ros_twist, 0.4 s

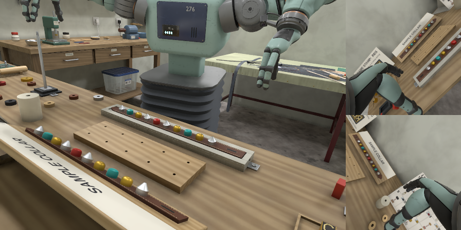R 442 -276 274, 0 0 -100, 100 0 0, 81, tips 13 -10 103, 18 89 104, 3 90 105. L 407 319 177, 0 0 -100, -97 26 0, 81, tips 13 11 103, 18 -89 104, 3 -89 105. Camera 981 290 299, -87 -30 -39, -34 94 6

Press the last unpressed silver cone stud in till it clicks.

finished: true
